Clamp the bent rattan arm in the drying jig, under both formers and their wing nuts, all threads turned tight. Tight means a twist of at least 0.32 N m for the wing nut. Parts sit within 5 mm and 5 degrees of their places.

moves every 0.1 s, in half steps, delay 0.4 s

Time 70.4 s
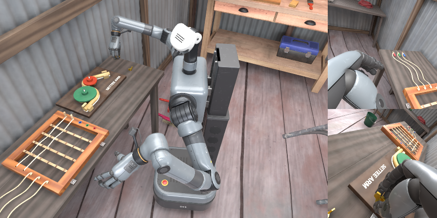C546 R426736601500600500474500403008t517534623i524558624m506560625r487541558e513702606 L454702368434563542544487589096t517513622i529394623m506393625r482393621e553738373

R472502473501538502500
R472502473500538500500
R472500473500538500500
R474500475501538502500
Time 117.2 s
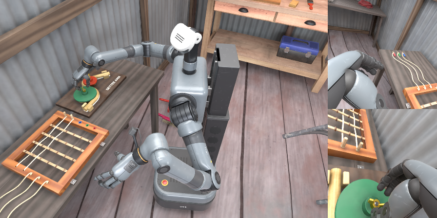C546 R383741529500600500411500455033t517522624i526572624m506572624r487540566e481711585 L454702368434563542544487589096t517513622i529394623m506393625r482393621e553738373

R500528500
R500526500500502500500
R500516500
hold
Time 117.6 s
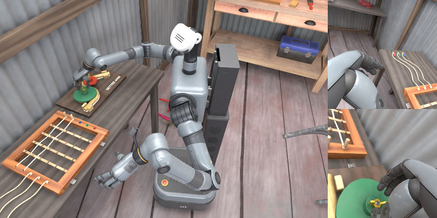C546 R383743528500600500403500476033t517522624i526572624m506572624r487540566e481713584 L454702368434563542544487589096t517513622i529394623m506393625r482393621e553738373

hold
Rt500503500i500498500m500497500
Rt500505500i500496500m500495500
Rt500505500
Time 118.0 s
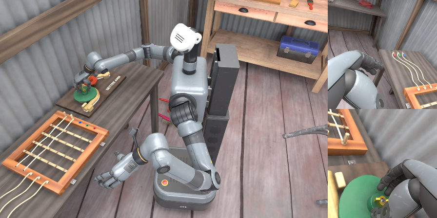C546 R383748528500600500402500478033t517522624i526572624m506572624r487540566e481715584 L454702368434563542544487589096t517513622i529394623m506393625r482393621e553738373

Rt500504500i500496500m500495500
Rt500504500i500496500m500501500
Rt500504500i500496500m500501500
Rt500504500i500496500
Rt500504500i500496500
Rt500504500i500496500
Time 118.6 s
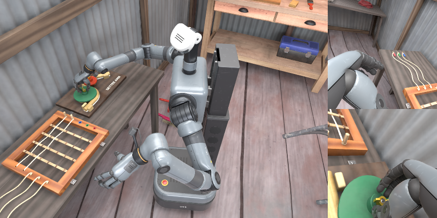C546 R383747528500600500402500478025t517527624i525568624m506568625r487540566e481715584 L454702368434563542544487589096t517513622i529394623m506393625r482393621e553738373

Rt500504500i500496500
Rt500499500i500495500
Ri500495500
Ri500495500
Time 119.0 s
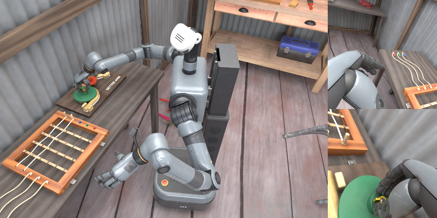C546 R383747528500600500402500478018t517531624i525563624m506569625r487540566e481715584 L454702368434563542544487589096t517513622i529394623m506393625r482393621e553738373

Ri500495500
Rt500501500i500499500m500499500
Rt501513496i500494497m500494498r500500499
Rt502521493i499491495m500490496r500500497
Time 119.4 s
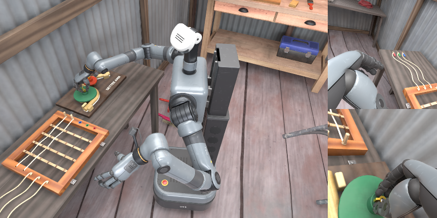C546 R383747528500600500402500478015t517532624i524558625m506569625r487540566e481715584 L454702368434563542544487589096t517513622i529394623m506393625r482393621e553738373

Ri499491496
Rt502519493i499491496m500494498r500500497
Rt503522491i499489495m500492497r500500497
Rt504526489i499487495m500491497
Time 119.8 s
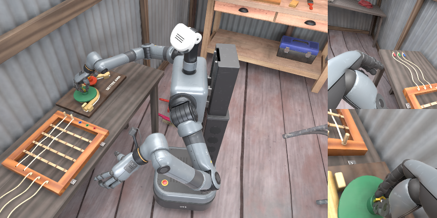C546 R383747528500600500402500478013t517532623i524556625m506568625r487540566e481715584 L454702368434563542544487589096t517513622i529394623m506393625r482393621e553738373

Rt504529487i499485494m500489496r500500497
Rt505532484i499484493m500487495r500500497
Rt506535481i499484492m500485493
Ri499487493m500484492r500501498
Rr500501498
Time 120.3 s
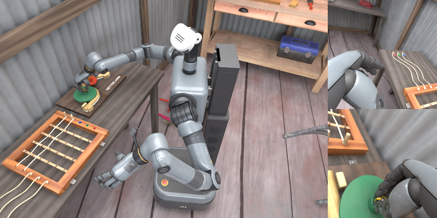C546 R383748528500600500402500478006t517536622i524554623m506563623r487541561e481715584 L454702368434563542544487589096t517513622i529394623m506393625r482393621e553738373

R495498504500504500500
R495498504500514500500
R494498502501526502500r500501499
R494498502501532502500
R493498500500534500500i499492496m500483491
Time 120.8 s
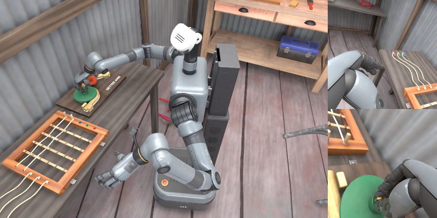C546 R383748528500600500402500478003t516537622i524550622m506563623r487541558e481715584 L454702368434563542544487589096t517513622i529394623m506393625r482393621e553738373

R493498500500536500500
R493498500500536500500t509534481i500494497m500482491
R494498502500534500500
R492498503501536502500
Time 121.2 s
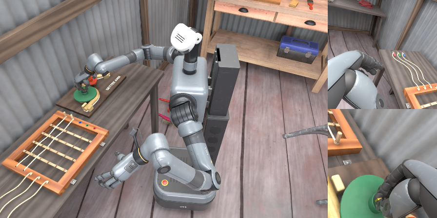C546 R383748528500600500400500493001t515538622i524547621m506564623r486542557e481716582 L455702368434563542544487589096t517513622i529394623m506393625r482393621e553738373

R492498503503536500500
R494498502500536500500t512535481i500495498m500481491e484496479
R494498502500536500500
R494498502500534500500
